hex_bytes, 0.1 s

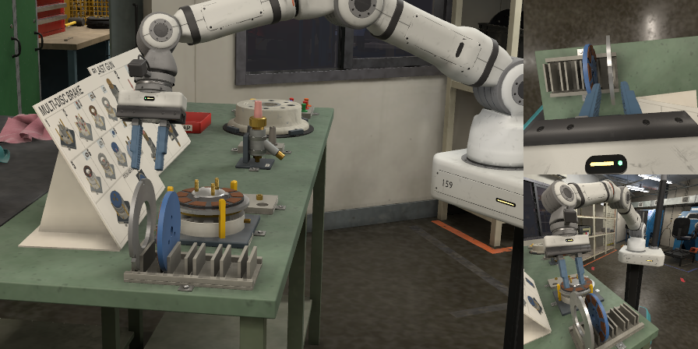R -189 363 1443, -5 93 -37, -99 0 13, 30. Base. Camera 545, 0 25 97, 100 -2 0

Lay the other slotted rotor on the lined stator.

80C7FB82C800800800BA9800800800
